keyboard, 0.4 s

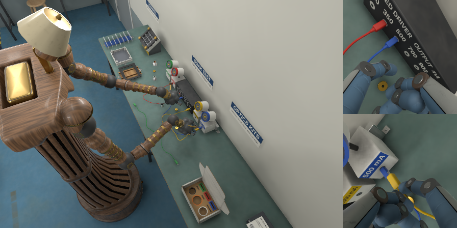R 146 1604 1031, 55 80 23, -74 60 -31, 0, tips 0 19 152, 11 0 176, 0 -23 109, -10 0 175. L 33 1594 1315, 47 81 35, 65 -59 48, 0, tips 0 -19 150, 20 0 179, 0 24 109, -20 0 178. Base. Camera 1688, -1 80 59, 100 2 0

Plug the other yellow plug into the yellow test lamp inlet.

R> a30 f11 w81 q2 L> a43 f5 w52 q2 l1
